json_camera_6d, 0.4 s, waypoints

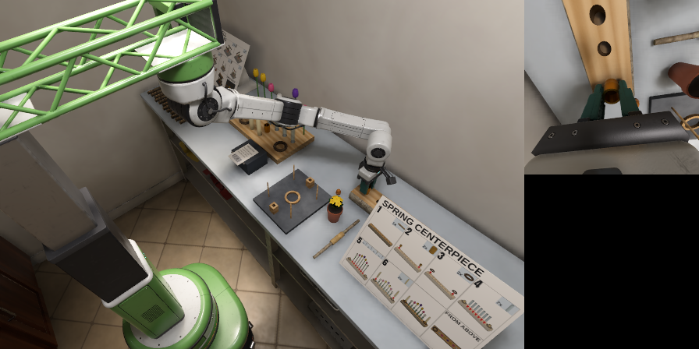R 402 50 1205, 7 65 76, -78 51 -37, 28. Base. Camera 1057, -8 -65 -76
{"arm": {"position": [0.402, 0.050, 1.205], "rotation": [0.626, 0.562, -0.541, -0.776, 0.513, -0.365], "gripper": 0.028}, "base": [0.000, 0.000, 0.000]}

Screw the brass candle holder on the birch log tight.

{"arm": {"position": [0.401, 0.051, 1.205], "rotation": [-0.066, 0.764, -0.642, -0.995, 0.001, 0.102], "gripper": 0.019}, "base": [0.000, 0.000, 0.000]}
